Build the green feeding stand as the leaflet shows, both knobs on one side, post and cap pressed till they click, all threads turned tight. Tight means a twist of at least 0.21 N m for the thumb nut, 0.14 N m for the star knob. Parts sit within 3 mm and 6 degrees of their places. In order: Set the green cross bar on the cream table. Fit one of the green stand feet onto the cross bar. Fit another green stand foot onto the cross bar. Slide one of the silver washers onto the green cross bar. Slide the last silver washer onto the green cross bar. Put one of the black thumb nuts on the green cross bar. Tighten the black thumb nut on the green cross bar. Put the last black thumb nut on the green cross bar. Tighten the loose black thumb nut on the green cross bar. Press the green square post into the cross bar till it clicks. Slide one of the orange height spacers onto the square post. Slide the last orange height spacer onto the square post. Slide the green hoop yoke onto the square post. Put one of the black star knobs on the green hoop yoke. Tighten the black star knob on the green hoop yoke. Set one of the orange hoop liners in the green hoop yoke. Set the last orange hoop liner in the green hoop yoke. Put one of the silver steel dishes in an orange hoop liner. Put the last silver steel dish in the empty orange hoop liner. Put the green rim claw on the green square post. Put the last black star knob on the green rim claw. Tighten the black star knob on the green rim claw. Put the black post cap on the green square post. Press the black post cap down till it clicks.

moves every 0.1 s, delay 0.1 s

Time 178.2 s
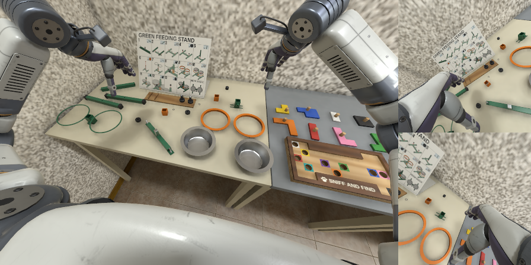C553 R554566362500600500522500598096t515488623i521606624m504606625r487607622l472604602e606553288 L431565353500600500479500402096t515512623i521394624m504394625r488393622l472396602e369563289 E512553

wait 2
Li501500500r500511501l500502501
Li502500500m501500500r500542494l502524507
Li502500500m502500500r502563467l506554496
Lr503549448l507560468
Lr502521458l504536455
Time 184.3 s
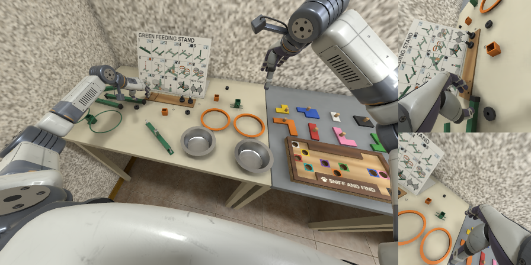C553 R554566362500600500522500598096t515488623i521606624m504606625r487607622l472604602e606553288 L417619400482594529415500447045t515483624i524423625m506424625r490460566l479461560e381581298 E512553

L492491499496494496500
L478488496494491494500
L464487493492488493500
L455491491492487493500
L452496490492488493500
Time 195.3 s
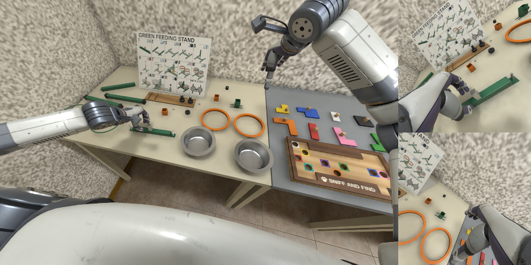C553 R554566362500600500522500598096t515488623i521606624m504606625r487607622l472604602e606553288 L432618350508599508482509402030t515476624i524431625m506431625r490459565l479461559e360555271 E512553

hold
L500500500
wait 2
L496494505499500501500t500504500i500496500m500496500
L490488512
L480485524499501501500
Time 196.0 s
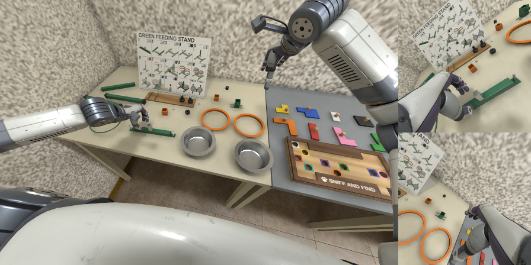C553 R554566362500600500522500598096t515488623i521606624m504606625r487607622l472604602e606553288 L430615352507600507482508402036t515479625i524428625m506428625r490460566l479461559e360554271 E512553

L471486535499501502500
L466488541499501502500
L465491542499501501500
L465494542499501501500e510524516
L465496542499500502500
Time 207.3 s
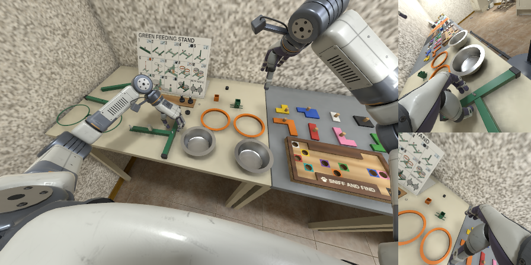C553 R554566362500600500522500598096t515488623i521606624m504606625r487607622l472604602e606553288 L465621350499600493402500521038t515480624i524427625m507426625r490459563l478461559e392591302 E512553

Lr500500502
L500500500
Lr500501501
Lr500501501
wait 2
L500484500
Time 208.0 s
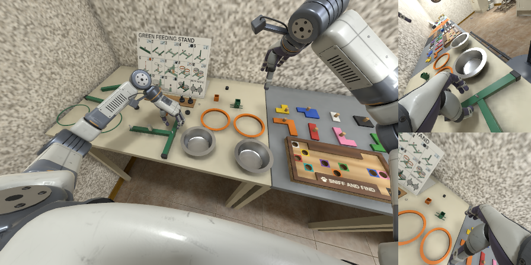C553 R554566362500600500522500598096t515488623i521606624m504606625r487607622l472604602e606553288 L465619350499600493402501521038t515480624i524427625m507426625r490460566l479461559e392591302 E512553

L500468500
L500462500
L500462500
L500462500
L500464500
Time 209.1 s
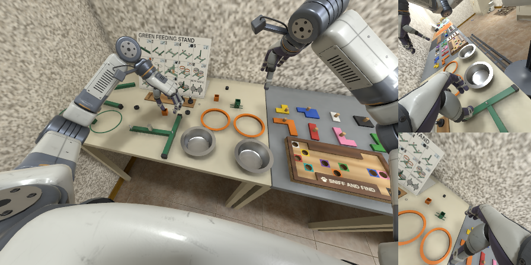C553 R554566362500600500522500598096t515488623i521606624m504606625r487607622l472604602e606553288 L465594350499600493402500521038t515480624i524427625m507426625r490460566l479461559e394582309 E512553

B500524500
L497501501 B501538501
B501545501
B501542501
B501531500
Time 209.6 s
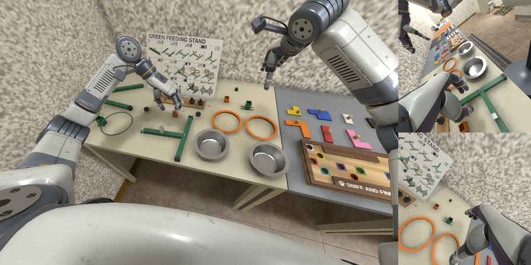C553 R555566362500600500521500598096t515488623i521606624m504606625r487607622l472604602e608553288 L466594350499600493402501521038t515480624i524427625m507426625r490460566l479461559e395582309 E512553

B500515500
hold
hold
hold
hold
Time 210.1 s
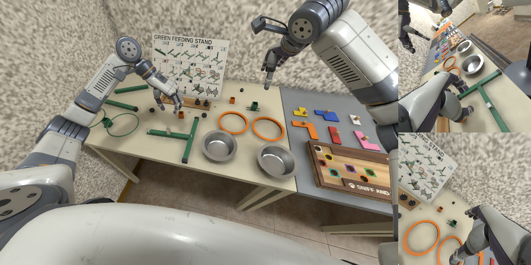C553 R554566362500600500522500598096t515488623i521606624m504606625r487607622l472604602e605553288 L465593350499600493402500521038t515480624i524427625m507426625r490460566l479461559e393582309 E512553

hold
hold
hold
hold
hold
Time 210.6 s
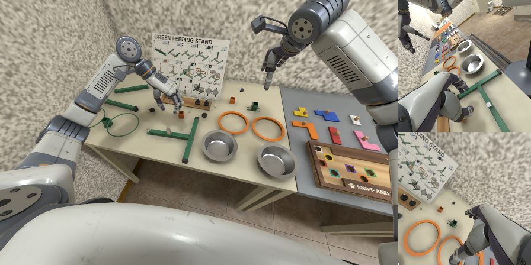C553 R554566362500600500521500598096t515488623i521606624m504606625r487607622l472604602e606553288 L465594350499600493402500521038t515480624i524427625m507426625r490460566l479461559e394582309 E512553

E501499
E517490
E544474
E572458
E585450
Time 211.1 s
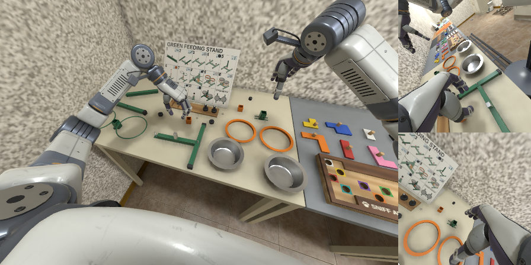C548 R573568350500600500536500593096t515488623i521606624m504606625r487607622l472604602e613555269 L483595352498600493406501535038t515480624i524427625m507426625r490460566l479461559e407584322 E521548

E576455
E549470
hold
hold
hold
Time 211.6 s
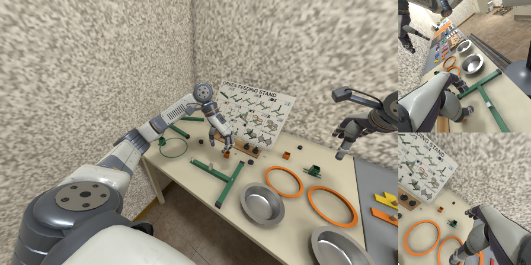C539 R602571323500600500559500581096t515488623i521606624m504606625r487607622l472604602e620558235 L516599349496600494419501559038t515480624i524427625m507426625r490460566l479461559e434587340 E536539

hold
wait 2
L499498501500496500500
L497496503500491500500
L492495510501487500500
L486495517501484500500
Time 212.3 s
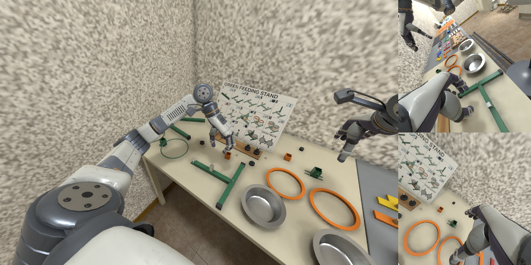C539 R603571323500600500559500581096t515488623i521606624m504606625r487607622l472604602e620558234 L516598350497600494414500551038t515480624i524427625m507426625r490460566l479461559e431587339 E536539

L480497525501482500500
L475500532501481500500
L471503537501481500500
L468505540501482500500
L467507543501483501500
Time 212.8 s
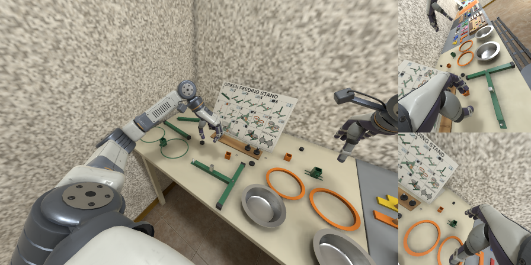C539 R603571323500600500559500581096t515488623i521606624m504606625r487607622l472604602e620558234 L503598366499600494402500519038t515480624i524427625m507426625r490460566l479461559e417583336 E536539

L466508544502484501500
L466509543502485500500
L466511543501485500500
L467512542501485500500
L467512542501485501500
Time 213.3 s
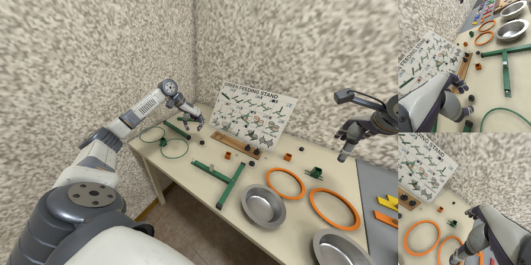C539 R603571323500600500559500580096t515488623i521606624m504606625r487607622l472604602e620558234 L484603390500600496401499489038t515480624i524427625m507426625r490460566l479461559e411580333 E536539

L467514542501485501500
L468515542502485500500
L469516541502484500500
L469517540502483501500
L471519537502483501500
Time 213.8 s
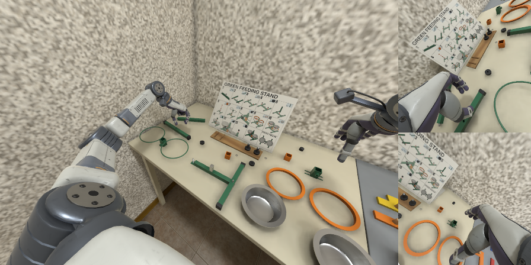C539 R603571323500600500559500580096t515488623i521606624m504606625r487607622l472604602e620558234 L466611413501600497408499460038t515480624i524427625m507426625r490460566l479461559e413580334 E536539

L474520534502482501500
L480520528501481501500
L486519521501482500500
L492516512502486500500
L497511505502490501500e493501496
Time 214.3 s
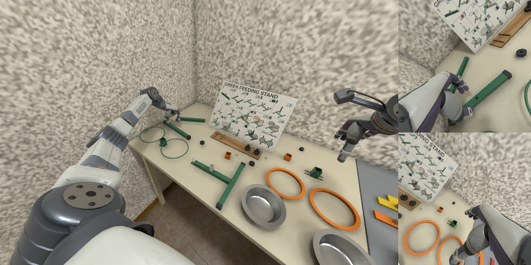C539 R603571323500600500559500580096t515488623i521606624m504606625r487607622l472604602e620558234 L454622428501600499427499432038t515480624i524427625m507426625r490460566l479461559e416582335 E536539

L499505501501494501500
hold
L501500500
hold
hold
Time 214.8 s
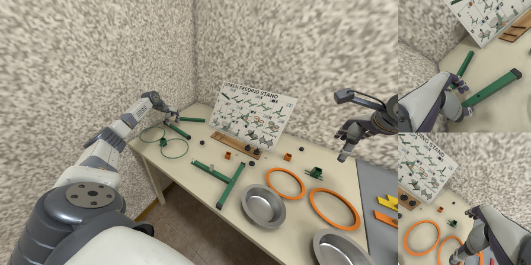C539 R603571323500600500559500580096t515488623i521606624m504606625r487607622l472604602e620558234 L454624429500600500432500427038t515480624i524427625m507426625r490460566l479461559e414581335 E536539

L500500500
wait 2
L501509500
L501517499
L501518499500500499500
L500515500
L500513500
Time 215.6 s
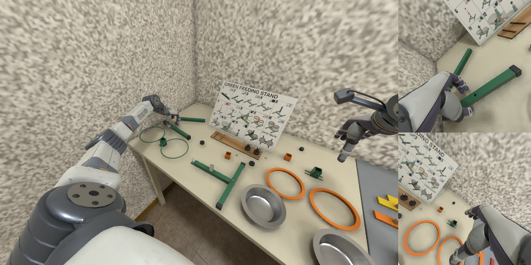C539 R603571323500600500559500581096t515488623i521606624m504606625r487607622l472604602e620558234 L454630428501600500432500427038t515480624i524427625m507426625r490460566l479461559e415584334 E536539

L500511499
L500507500
hold
hold
Lt500495500i500504500m500505500
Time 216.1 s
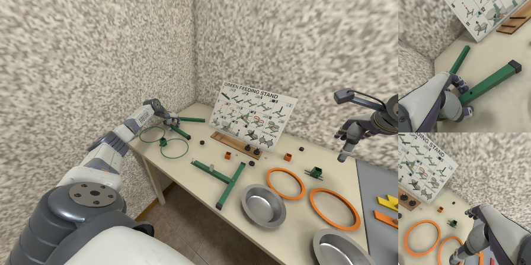C539 R603571323500600500559500580096t515488623i521606624m504606625r487607622l472604602e620558234 L454634429501600500432500427038t515480624i524427625m507426625r490460566l479461559e416585334 E536539

hold
Lt500495500i500504500m500505500
Lt500496500i500504500m500505500
Lt500496500i500504500m500505500
Lt500496500i500504500m500505500
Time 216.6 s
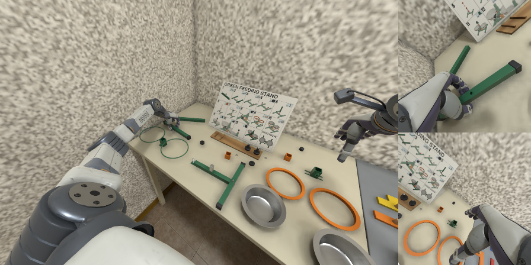C539 R603571323500600500559500580096t515488623i521606624m504606625r487607622l472604602e620558234 L454634429501600500432500427024t515473624i524434625m507435625r490460566l479461559e416585334 E536539

Lt500496500i500504500m500505500
Lt500496500i500504500m500505500
Lt500501500i500505500m499500500
Li500505500
Lt500493498i499501499m500504498
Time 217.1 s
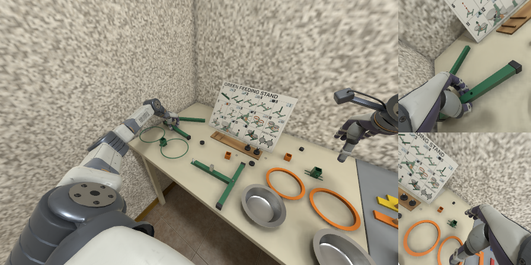C539 R603571323500600500559500580096t515488623i521606624m504606625r487607622l472604602e620558234 L454634429501600500432500427019t515472625i524439626m506438625r490460566l479461559e416585334 E536539

Lt501482495i499505498m500509497r500500497l500500498
Lt503474491i498509496m500512495
Lt503474490i498511496m499512495r500500497l501500497
Lr500500497
L500499500t503475491m499513494r500500497l501500498
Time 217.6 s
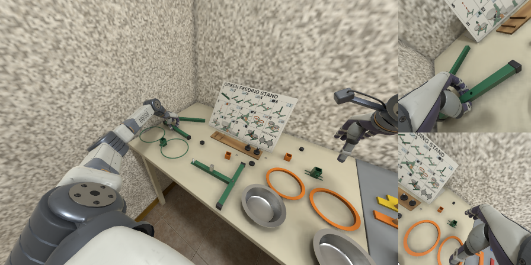C539 R603571323500600500559500580096t515488623i521606624m504606625r487607622l472604602e620558234 L454634429501600500432500427015t515468624i523439625m506439625r490460562l479461556e416585334 E536539

L500497500r500500497l500500498
L500489500r500500497l500500498
L500481500
L500477500r500499498l500499498
L500478499
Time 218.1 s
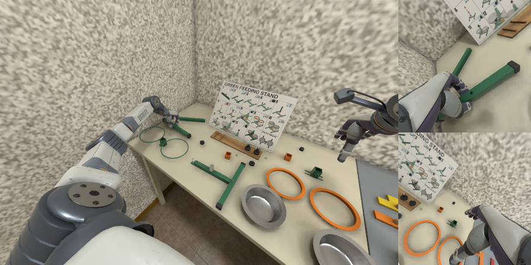C539 R603571323500600500559500580096t515488623i521606624m504606625r487607622l472604602e620558234 L454627429501600500432500427015t515468624i523439625m506439625r490460559l479460553e415583334 E536539

L500486499
L500495500t502476491r500499498l500499498
hold
hold
Lr499498499
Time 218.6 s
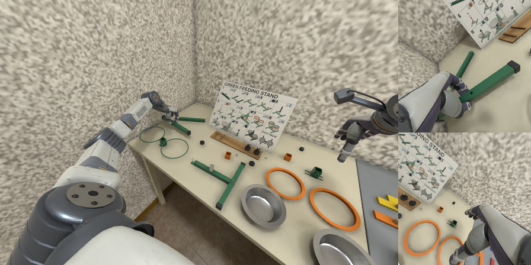C539 R603571323500600500559500580096t515488623i521606624m504606625r487607622l472604602e620558234 L454624428501600500432500427015t515468624i523439625m506439625r490459556l478459551e414582334 E536539

hold
hold
L501497499500496500500
L501495498500492500500
L502492493500487500500
L505490488500483499500
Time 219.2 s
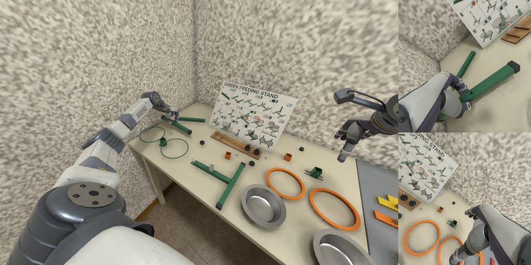C539 R603571323500600500559500580096t515488623i521606624m504606625r487607622l472604602e620558234 L454623428500600500438500421015t515468624i523439625m506439625r490457556l478459551e411581332 E536539

L507490483500482499500
L509491478500482499500
L511492473500481499500
L513492469499481499500
L514492466499481499500
